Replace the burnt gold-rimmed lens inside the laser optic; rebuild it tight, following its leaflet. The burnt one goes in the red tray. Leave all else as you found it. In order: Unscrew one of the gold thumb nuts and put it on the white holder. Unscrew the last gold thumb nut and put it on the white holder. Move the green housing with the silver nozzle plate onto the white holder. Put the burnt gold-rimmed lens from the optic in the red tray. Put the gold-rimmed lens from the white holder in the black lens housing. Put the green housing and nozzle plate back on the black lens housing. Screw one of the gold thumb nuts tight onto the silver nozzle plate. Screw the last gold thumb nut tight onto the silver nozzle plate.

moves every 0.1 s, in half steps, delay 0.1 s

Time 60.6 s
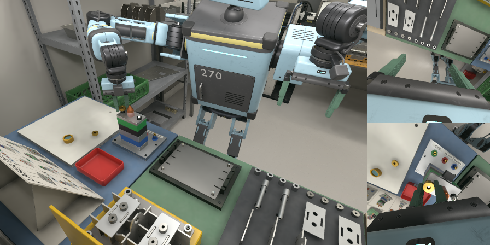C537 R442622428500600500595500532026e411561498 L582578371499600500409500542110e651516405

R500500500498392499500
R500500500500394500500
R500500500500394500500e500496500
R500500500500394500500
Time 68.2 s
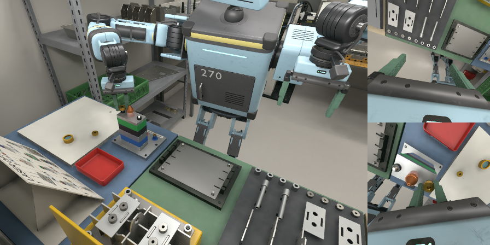C537 R442621428500600500402499480026e411563498 L582578371499600500409500542110e651516405

R500500500500592500506
R500500500500608500500
R498500499500610500500
R500500500500610500500e501494498
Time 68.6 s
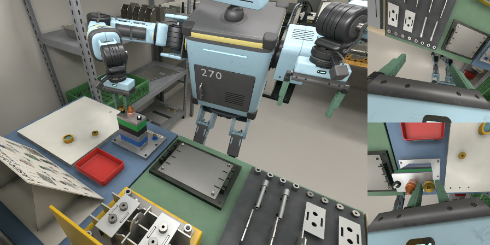C537 R442621428499600499410500544032e411562498 L582578371499600500409500542110e651516405

R500502500501610498500
R500500500501610498500
R500500500500610500500e500498500
R500500500500610500500
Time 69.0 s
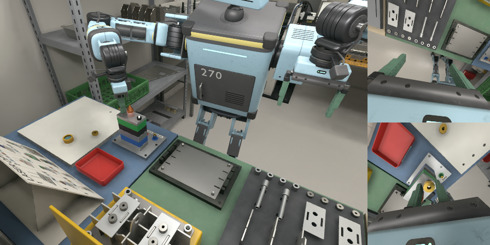C537 R442621428500600500472500596032e411561498 L582578371499600500409500542110e651516405

R500500500500610500500
R500500500500610500500e500492503
R500500500500608500500
R500498500500608500500
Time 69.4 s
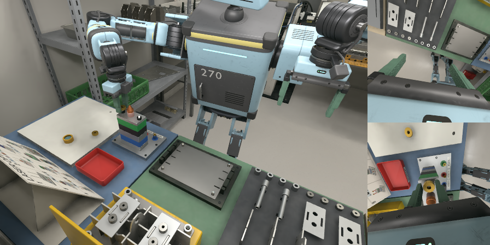C537 R442621428500600500553500585032e411561498 L582578371499600500409500542110e651516405

R499502502500610500500
R500500500500610500500e501494498
R500500500500610500500
R500498500500610500500
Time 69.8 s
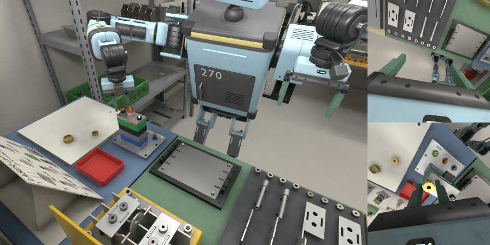C537 R442621428500600500598500518032e411560498 L582578371500600500409500542110e651516405

R500500500501608498500
R500500500501608498500e501492498
R500500500500610500500
R500500500500610500500
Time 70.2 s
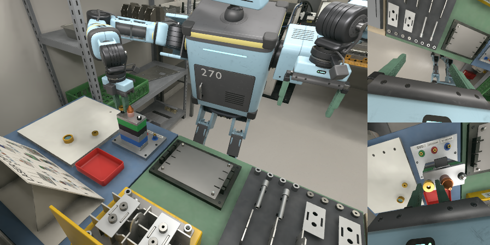C537 R442621428500600500580500440032e411559498 L582578371499600500409500542110e651516405

R500502500500610500500
R500500500502610501500e501494496
R500500500501610498500
R500500500500608500500
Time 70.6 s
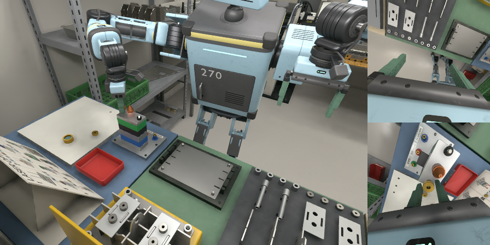C537 R442621428499600500509500400032e411559498 L582578371499600500409500542110e651516405

R500500500500602500500e501494498
R500500500500564500500
R501498498500514500468
R500500500500456500500
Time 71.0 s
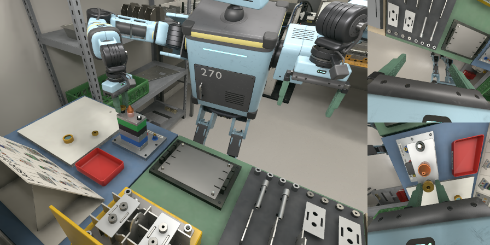C537 R442621428499600499452499412032e411558498 L582578371499600500409500542110e651516405

R500500500500412500500
R498500499500394500500e499500502
R498500499500390500500
R498500499500388500500
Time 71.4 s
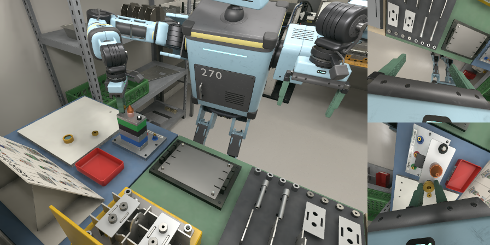C537 R442621428500600500514500401026e411559498 L582578371499600500409500542110e651516405

R498500499500388500500
R500500497499388502500e499500502
R500500497497390500500
R500500497498390499500
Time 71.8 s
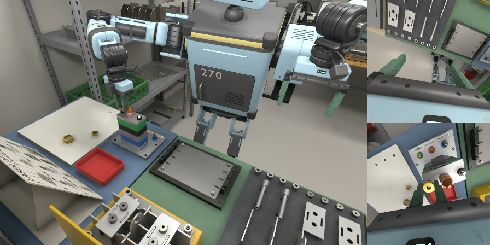C537 R442621428499600500583500444026e411560498 L582578372499600500409500542110e651516405

R500500497500388500500e499498502
R500500497498388499500
R500500497498388499500
R501500496498390499500e500498500
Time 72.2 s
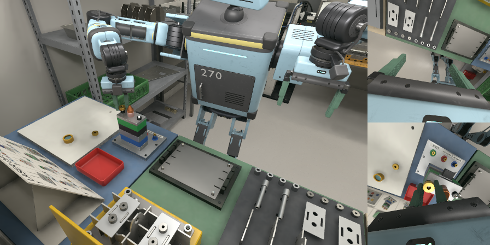C537 R442621428500600500597500524026e411560498 L582578372499600500409500542110e651516405

R501500496498390499500
R501500496498388499500
R501500496498388499500
R502500497498388499500e500500500
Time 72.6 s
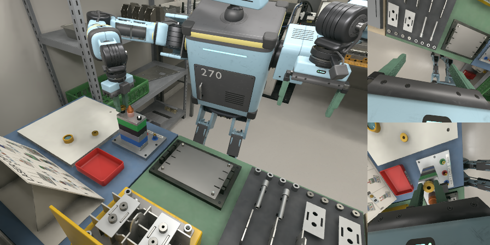C537 R442621428499600500548500588026e411560498 L582578372499600500409500542110e651516405

R502500497498388499500
R501500498498390499500
R501500498498390499500
R501500498500388500500e499498502
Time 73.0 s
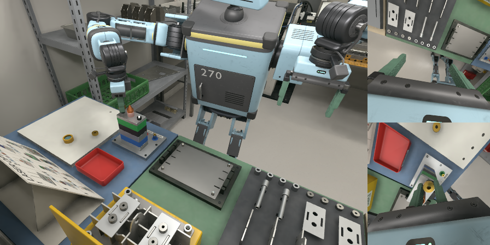C537 R442621428500600500467500594026e411561498 L582578371499600500409500542110e651516405

R501500498500390500500
R501500498498390499500
R501500498498390499500e500502500
R501500498497390500500
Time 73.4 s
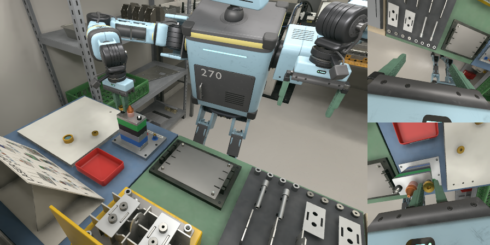C537 R442621428500600500408500539026e411562498 L582578371499600500409500542110e651516405

R501500498497398500500
R500500500500436500500
hold
hold
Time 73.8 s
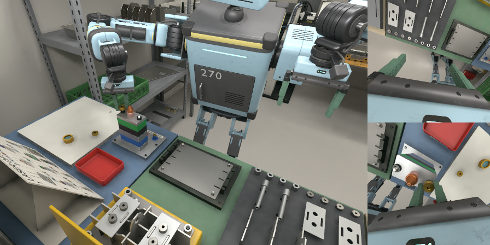C537 R442621428500600500402500480026e411562498 L582578371499600500409500542110e651516405

hold
R500500500500546500510e501494498
R500500500500592500506
R500500500500608500500
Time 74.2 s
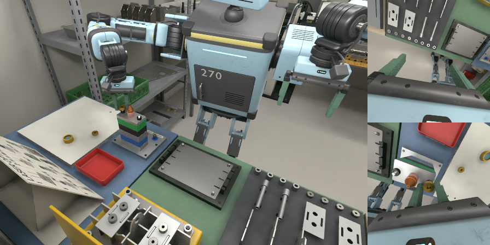C537 R442621428500600500400500504035e411562498 L582578371499600500409500542110e651516405

R500500500501610498500e501494498
R500500500501610498500
R500500500500610500500
R500502500500610500500
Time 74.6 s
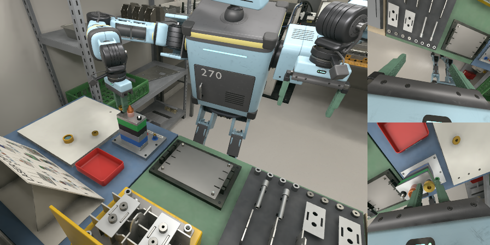C537 R442621428500600500435500576032e411561498 L582578371499600500409500542110e651516405

R500500500500610500500e501496498
R500500500500610500500
R500498500500608500500
R500500500500608500500e501494498
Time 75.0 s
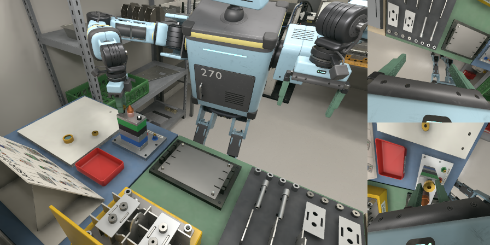C537 R442621428500600500513500599032e411561498 L582578371499600500409500542110e651516405

R500500500500610500500
R500500500500610500500
R500500500500610500500e500496500
R500500500500610500500
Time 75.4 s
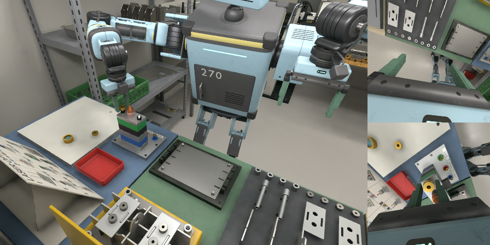C537 R442621428499600500582501557032e411561498 L582578371499600500409500542110e651516405

R500500500500610500500
R500500500501610498500e500498500
R500500500501610498500
R500500500500608500500e500492503
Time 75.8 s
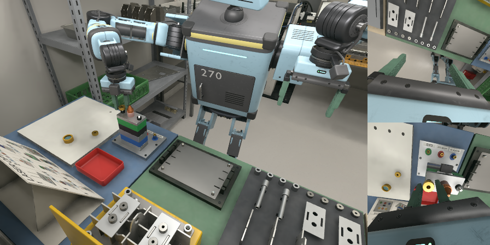C537 R442621428500600500597500477032e411560498 L582578371499600500409500542110e651516405

R500500500500608500500
R500500500500610500500
R500502500500610500500
R500500500500610500500e501494498
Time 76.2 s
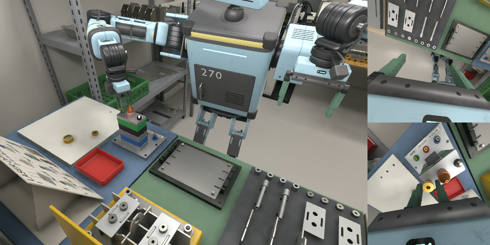C537 R442621428500600499548500412032e411559498 L582578371499600500409500542110e651516405

R500500500501610498500
R500498500501608498500
R500500500502602501500e501494496
R500500500502564501500
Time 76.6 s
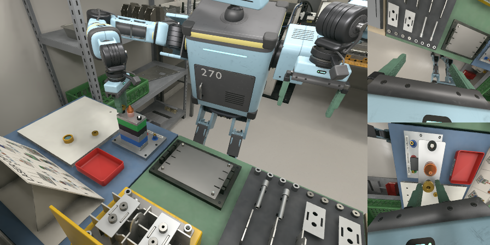C537 R442621428500600500469500405032e411559498 L582578371499600500409500542110e651516405

R500500500500514500468
R500500500500456500500
R498500499498412499500
R498500499498394499500e501498498
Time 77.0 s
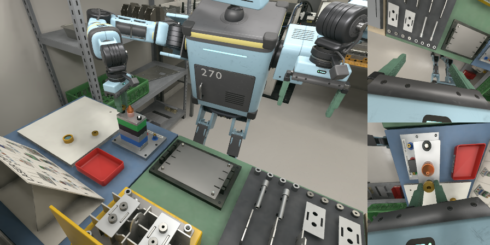C537 R442621428500600500474500404027e411558498 L582578371499600500409500542110e651516405

R500500497499390502500
R498500496499390502500
R498500496497388500500
R498500496497390500500e500504500
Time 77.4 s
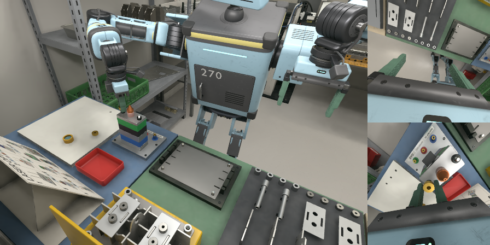C537 R442621428500600500553500415027e411559498 L582578372499600500409500542110e651516405

R498500496497390500500
R498500496498388499500
R499500494498388499500e500498500
R499500494497390500500
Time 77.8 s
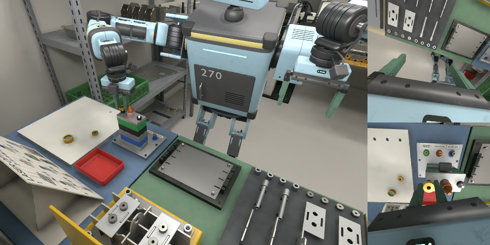C537 R442621428500600501598500483027e411560498 L582578372499600500409500542110e651516405

R501500496497390500500
R501500496498390499500
R501500496498390499500e500500500
R501500496498390499500
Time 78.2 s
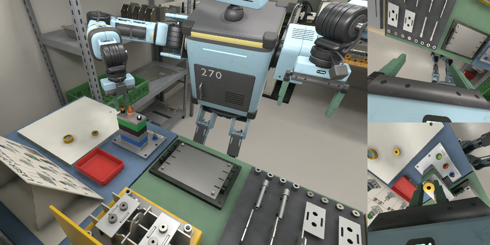C537 R442621428499600500579500561027e411561498 L582578372500600500409500542110e651516405

R501500496498390499500
R501500496498388499500e500500500
R502500497498388499500
R502500497498390499500
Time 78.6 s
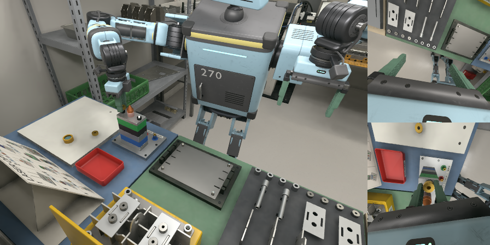C537 R442621428499600500508500600027e411561498 L582578372499600500409500542110e651516405

R502500497498390499500e500500500
R502500497498388499500
R502500497500388500500
R501500498500390500500
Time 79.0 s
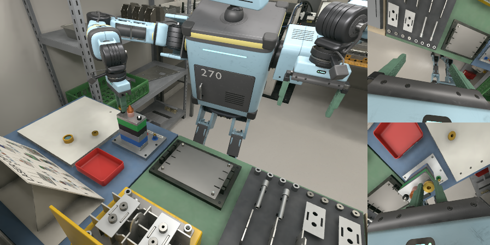C537 R442621428500600500431500573027e411561498 L582578371499600500409500542110e651516405

R501500498498390499500e501500498
R501500498498390499500
R501500498498398499500
R501500498498436499500
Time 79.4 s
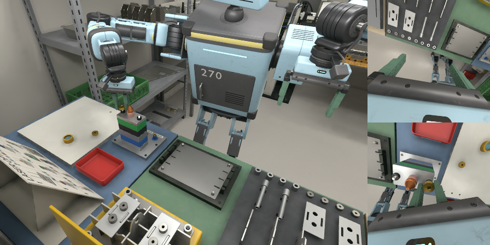C537 R442620428499600500400499499027e411562498 L582578371499600500409500542110e651516405

hold
R501500498500496500500
hold
R501500498498508499510
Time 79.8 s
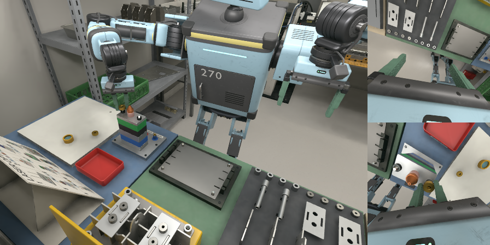C537 R442620428499600500402499480027e411562498 L582578371499600500409500542110e651516405

R501500498498548499506e502492501
R500500500500588500500
R498500499500606500500
R500502500501608498500
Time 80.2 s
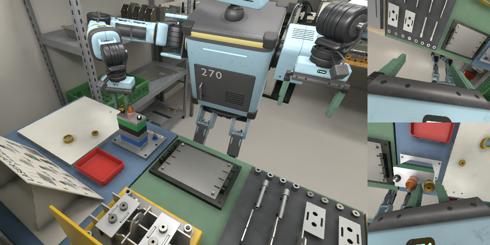C537 R442620428499600499403500524033e411561498 L582578371499600500409500542110e651515405

R500500500501610498500e500496500
R500500500500610500500
R500500500500610500500
R500500500500610500500e501494498
